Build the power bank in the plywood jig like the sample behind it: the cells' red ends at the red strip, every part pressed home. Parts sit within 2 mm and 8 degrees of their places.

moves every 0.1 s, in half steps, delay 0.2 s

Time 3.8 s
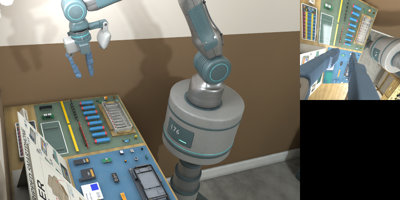C533 R463657527521597508591478535030e536567552

B496501500
B485502500
B475504500
B472504500
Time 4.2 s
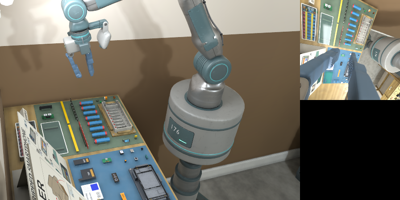C533 R465658528521597509591477535030e538567554

B481503500
hold
hold
hold
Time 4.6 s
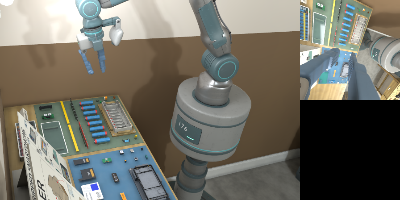C533 R473656534520598508591478535029e545567559

hold
hold
hold
hold
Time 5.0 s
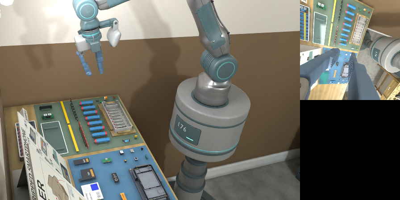C533 R472657533521597508591478535030e545567558

hold
hold
hold
R504492500
R503478499e496484499
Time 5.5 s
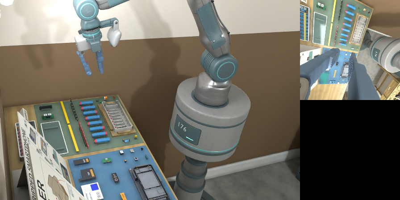C533 R472657533521597508591478535030e545567559

R502464501e494468498
R502460501e494462498
R504470501e494472498
hold
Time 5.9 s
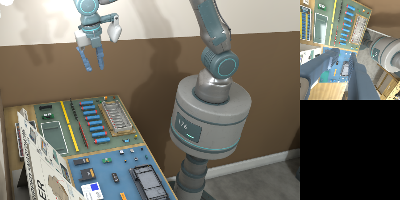C533 R472652533521597508591478535030e545563559

R504496500
hold
hold
hold
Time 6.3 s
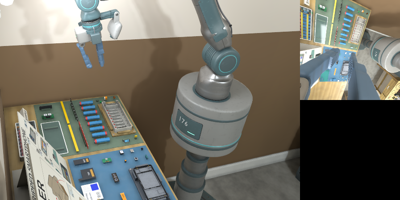C533 R472650533521597508591478535030e545559559

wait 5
R515520501503500499484
R527544502503498497500
R538568502504498495500
R544580502507498494500
